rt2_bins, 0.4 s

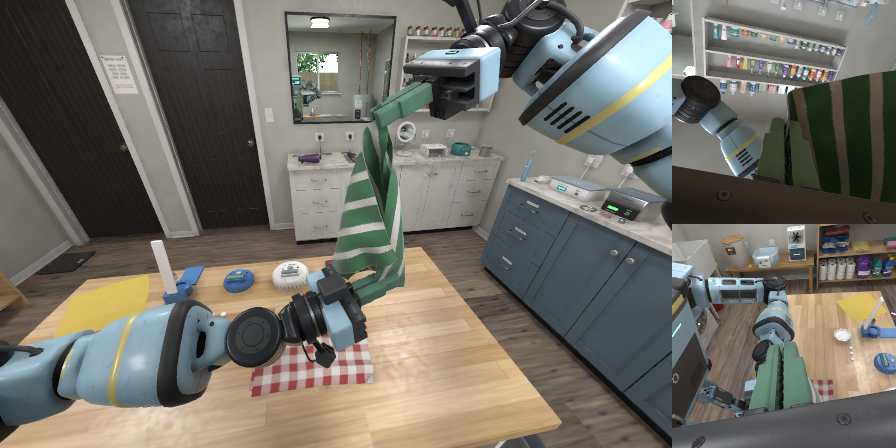R 469 -130 1387, -15 89 -42, 98 20 7, 3. L 420 -148 1153, 23 -96 14, 97 24 1, 3. Base. Head -10 30. Camera 158 -16 1417, 85 -15 -50, -17 -98 0

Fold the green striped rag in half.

0 128 128 128 128 128 128 245 128 128 128 128 128 128 246 128 128 128 128 128
